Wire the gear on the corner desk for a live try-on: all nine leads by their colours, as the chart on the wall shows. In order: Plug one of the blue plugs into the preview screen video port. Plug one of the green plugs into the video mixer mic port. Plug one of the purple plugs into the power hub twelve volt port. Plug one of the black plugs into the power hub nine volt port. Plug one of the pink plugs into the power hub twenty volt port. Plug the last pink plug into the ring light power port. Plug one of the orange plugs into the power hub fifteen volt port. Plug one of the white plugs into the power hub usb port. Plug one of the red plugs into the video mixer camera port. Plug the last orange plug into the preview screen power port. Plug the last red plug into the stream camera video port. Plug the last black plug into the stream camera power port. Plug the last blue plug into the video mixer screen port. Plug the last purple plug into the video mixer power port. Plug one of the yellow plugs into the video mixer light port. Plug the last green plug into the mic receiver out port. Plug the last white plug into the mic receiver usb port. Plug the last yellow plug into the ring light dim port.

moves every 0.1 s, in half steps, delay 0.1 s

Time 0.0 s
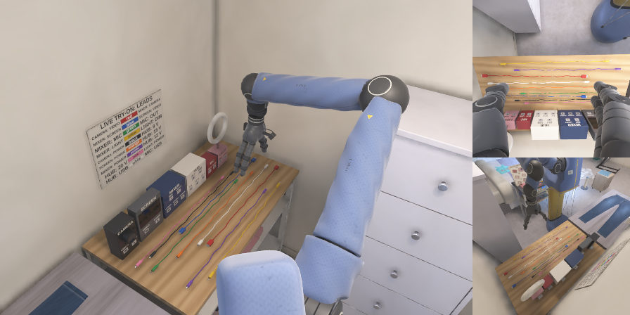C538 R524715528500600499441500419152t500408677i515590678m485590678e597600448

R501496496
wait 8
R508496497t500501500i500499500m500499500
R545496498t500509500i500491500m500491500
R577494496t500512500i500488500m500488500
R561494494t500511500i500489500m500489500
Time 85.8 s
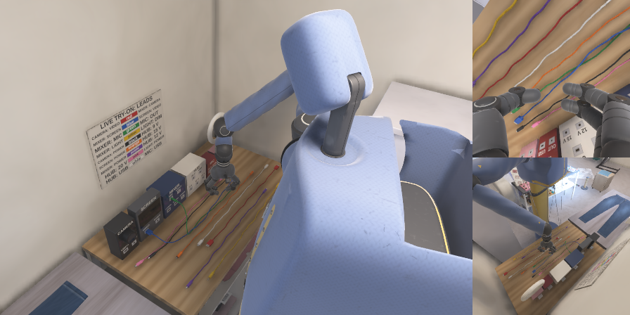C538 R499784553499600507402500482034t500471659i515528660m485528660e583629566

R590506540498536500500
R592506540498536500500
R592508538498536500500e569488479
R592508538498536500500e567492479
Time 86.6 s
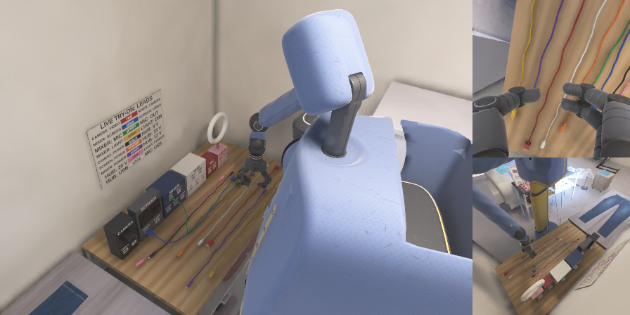C538 R536788569502600503405501532034t500471659i515528660m485528660e609624559

R558534516498524500500
R531538508500516500500
R512534502e463500517
R502524498502502500500e461498517
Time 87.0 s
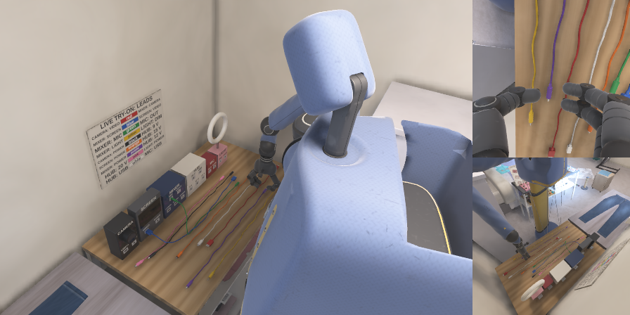C538 R547796573502600501412501547034t500471659i515528660m485528660e612623557

R501512496500502500500e470500512
R500502498e485502506
R500498498
hold
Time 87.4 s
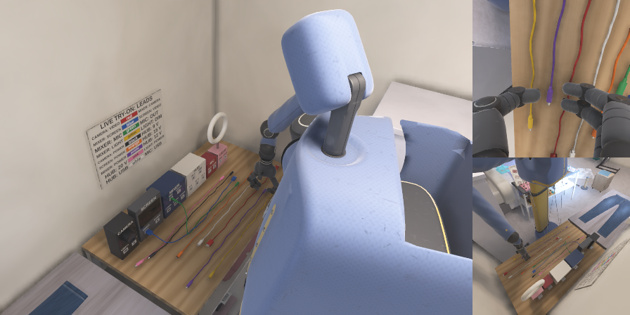C538 R547799573502600501412501548034t500471659i515528660m485528660e608623559

hold
hold
R502508498t500505500i500496500m500495500
R504518499
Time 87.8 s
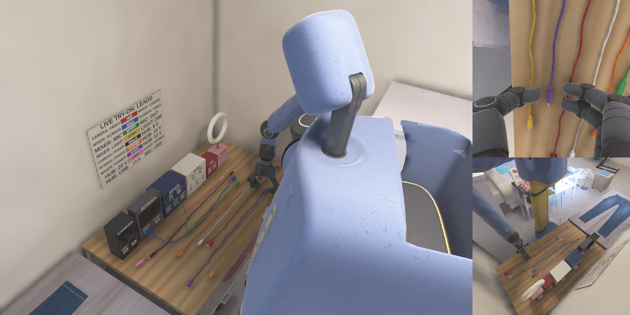C538 R546800573501600501412501548033t500472659i515527660m485527660e607623560

R504522499i500495500m500495500
R500522498t500503500i500496500m500497500
R500520498t500503498i500496499m500496499
R500516498t500501499i500498500m500499500
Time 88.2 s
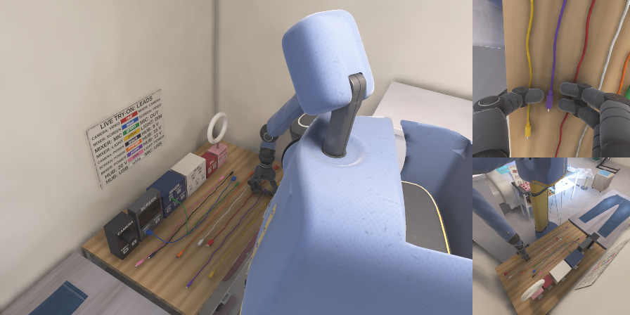C538 R547805573502600501412501548023t500476659i515522660m485522660e603625561

R502512496t500504497i500495498m500495498
R502508496t500511495i500490496m500489496
Rt500513494i500489496m500488495
Rt500507497i500493498m500493498
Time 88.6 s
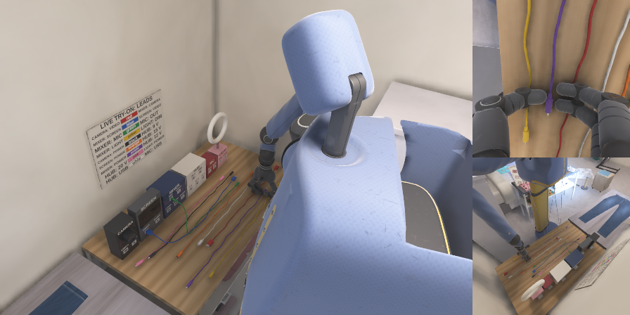C538 R546807573501600501412500548006t500486654i515514656m485513656e600626562

Rt500490505i500509505m500509504
Rt500488506i500512506m500511505
Rt500487506i500513506m500513505
Rt500498505i500505505m500504504
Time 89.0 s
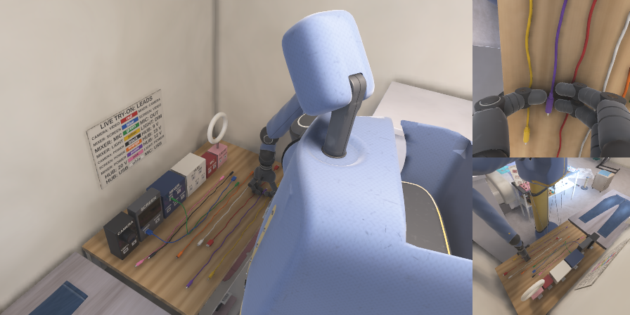C538 R547807573501600501412501548016t500480657i515517658m485518658e601626562

Rt500505502i500498502m500498502
R500504498t500506501
Rt500506500i500496500m500495500
Ri500496500m500495500
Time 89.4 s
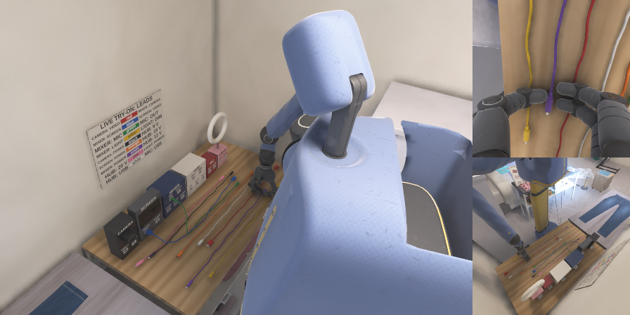C538 R546806573501600501412500548011t500484658i515517659m485518660e601626562

Rt500502501i500496501
Rt500502501m500496501
Rt500502501i500497501m500496501
Rt500503501i500496501m500499501
